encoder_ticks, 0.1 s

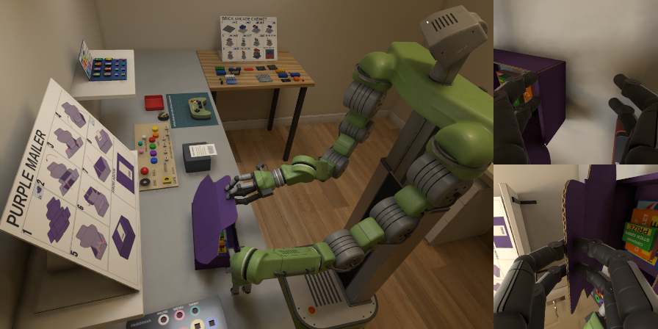R joints -34 -22 48 98 122 78 9, 576 -24 1007, 93 -2 -38, -38 1 -93, 0, tips 19 -9 146, 18 4 144, -18 3 145, -18 -10 146. L joints 7 22 21 68 147 148 31, 578 158 843, 0 -42 -91, 2 91 -42, 96, tips 18 55 147, 18 -56 147, -18 -57 147, -18 55 147. Torso joints 663. Base. Camera 752 622 1767, -23 -70 -68, -97 22 11
1658,1802,2599,3160,3433,2937,2155,0,19,-9,146,18,4,144,-18,3,145,-18,-10,146,2133,2299,2290,2821,3718,3728,2406,96,18,55,147,18,-56,147,-18,-57,147,-18,55,147,663,0,0,2048

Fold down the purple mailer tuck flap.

1644,1788,2504,3186,3376,2759,2324,0,19,12,135,18,-22,128,-18,-24,127,-18,21,128,2130,2299,2287,2820,3714,3721,2409,81,18,55,146,18,-52,147,-18,-51,147,-18,55,146,662,0,0,2048
